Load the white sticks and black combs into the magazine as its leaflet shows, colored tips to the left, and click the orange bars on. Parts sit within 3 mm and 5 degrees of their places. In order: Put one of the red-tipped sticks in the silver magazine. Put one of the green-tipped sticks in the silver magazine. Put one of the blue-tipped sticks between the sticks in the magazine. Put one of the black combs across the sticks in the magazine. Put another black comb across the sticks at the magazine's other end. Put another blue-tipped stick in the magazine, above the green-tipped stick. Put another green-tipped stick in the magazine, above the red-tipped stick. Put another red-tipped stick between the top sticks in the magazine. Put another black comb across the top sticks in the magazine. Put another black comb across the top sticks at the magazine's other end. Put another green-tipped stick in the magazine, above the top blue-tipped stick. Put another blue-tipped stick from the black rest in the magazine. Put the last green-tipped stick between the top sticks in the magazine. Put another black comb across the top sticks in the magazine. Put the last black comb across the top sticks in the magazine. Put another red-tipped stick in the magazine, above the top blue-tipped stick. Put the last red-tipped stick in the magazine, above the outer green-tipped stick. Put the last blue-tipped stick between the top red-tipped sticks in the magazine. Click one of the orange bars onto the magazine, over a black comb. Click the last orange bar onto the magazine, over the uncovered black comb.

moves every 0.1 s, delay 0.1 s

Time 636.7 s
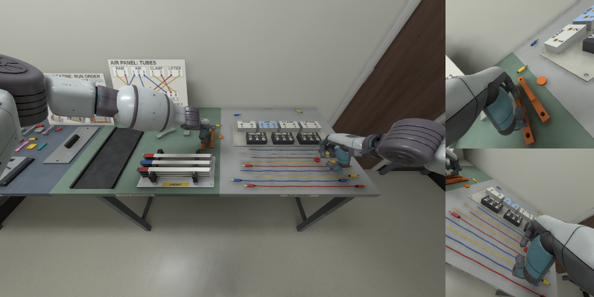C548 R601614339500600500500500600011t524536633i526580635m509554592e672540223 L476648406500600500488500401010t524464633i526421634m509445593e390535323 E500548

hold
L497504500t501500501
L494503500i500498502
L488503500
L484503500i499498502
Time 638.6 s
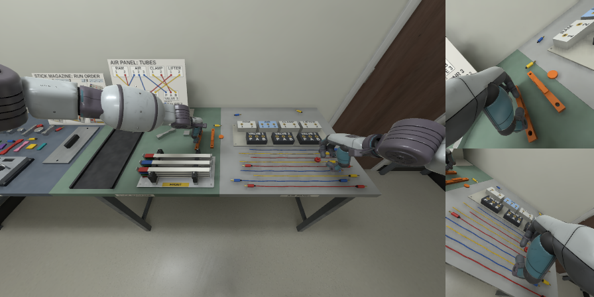C548 R601614338500600500500500600011t524536633i526580635m509554592e672540222 L466642405500600500486500401016t524467633i525415637m509445593e381531316 E500548

L500466500500514500500i500502499e492476492
L500473501499521500500e488488490
L500482500499525500500i500501499e488495491
L499487501499527499500e493493494
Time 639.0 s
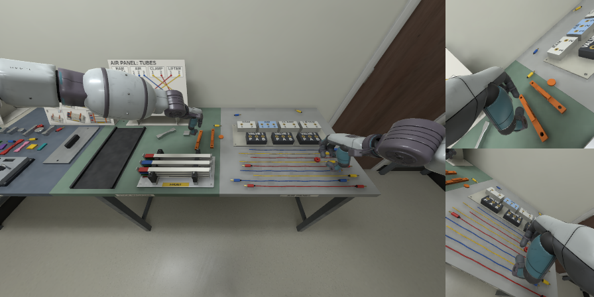C548 R600614339500600500500500600011t524536633i526580635m509554592e672540223 L466631406499600500470500405014t524466633i526417636m509445593e378525315 E500548

L499490501500526499500
L500491502501525499500
L501496501500525500500e489529495
L500499501500525500500e487548494
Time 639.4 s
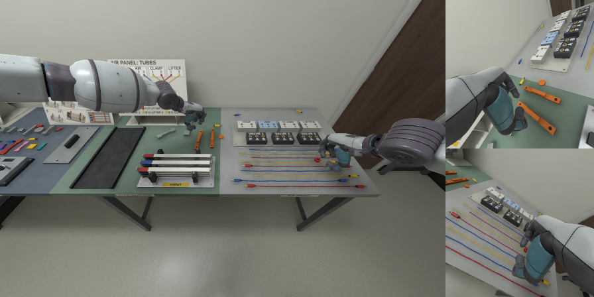C548 R600614338500600500500500600011t524536633i526580635m509554592e672540223 L466626406499600501435500424014t524466633i526418635m509445593e375527312 E500548

L498501501499525499500e489557494
L497502501499528499500
L498504500499530500500
L501505501500532500500
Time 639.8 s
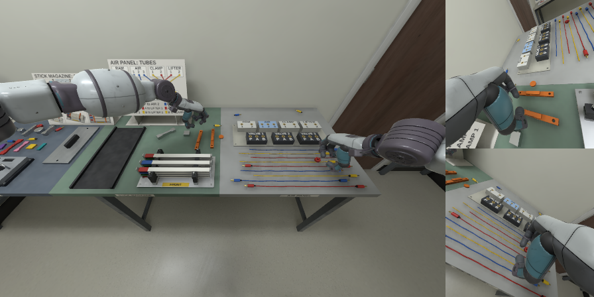C548 R601614338500600500500500600011t524536633i526580635m509554592e673540222 L466625406500600500414500449014t524466633i526418635m509445593e373542311 E500548

L501508501500532500500
L501513500499530500500
L500516501499527500500
L500522500499521500500
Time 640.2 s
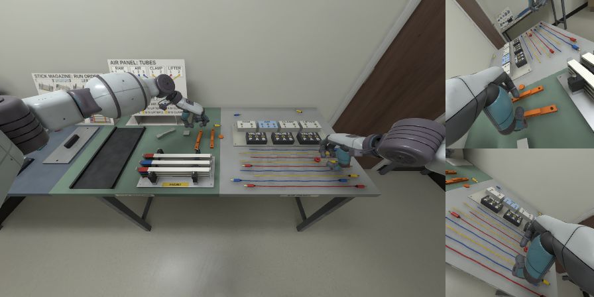C548 R600614338500600500500500600011t524536633i526580635m509554592e672540222 L466628406500600501401500489014t524466633i526418635m509445593e379553315 E500548

L500525500499515500500e520514510
L500523500499508501500
L500518500
L500511499500500501500
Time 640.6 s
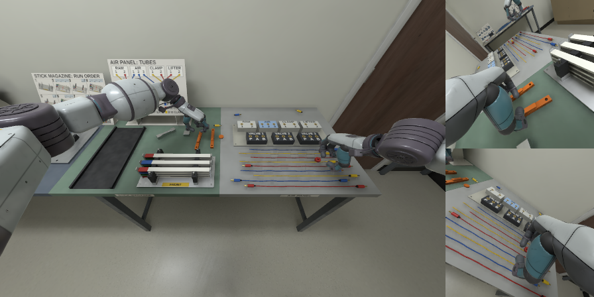C548 R601614338500600500500500600011t524536633i526580635m509554592e672539222 L466636406501600500401501512014t524466633i526418635m509445593e387559318 E500548

hold
L500500500
hold
hold
